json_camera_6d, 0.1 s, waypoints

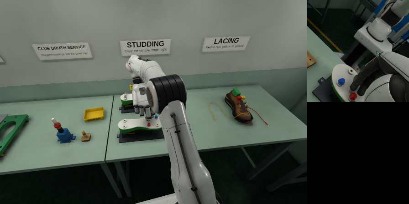R -33 71 841, 0 75 67, 32 63 -71, 22, tips 21 45 177, 34 88 178, 9 88 178, -14 58 93, -30 56 84. Base. Camera 761, 0 -75 -67
{"arm": {"position": [-0.033, 0.071, 0.841], "rotation": [0.946, -0.215, 0.242, 0.323, 0.630, -0.706], "gripper": 0.022, "thumb": [0.021, 0.045, 0.177], "index": [0.034, 0.088, 0.178], "middle": [0.009, 0.088, 0.178], "ring": [-0.014, 0.058, 0.093], "little": [-0.030, 0.056, 0.084]}, "base": [0.000, 0.000, 0.000]}

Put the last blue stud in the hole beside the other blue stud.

{"arm": {"position": [-0.019, 0.051, 0.825], "rotation": [0.946, -0.215, 0.242, 0.324, 0.630, -0.706], "gripper": 0.023, "thumb": [0.021, 0.045, 0.177], "index": [0.034, 0.088, 0.178], "middle": [0.009, 0.088, 0.177], "ring": [-0.014, 0.058, 0.093], "little": [-0.030, 0.056, 0.084]}, "base": [0.000, 0.000, 0.000]}
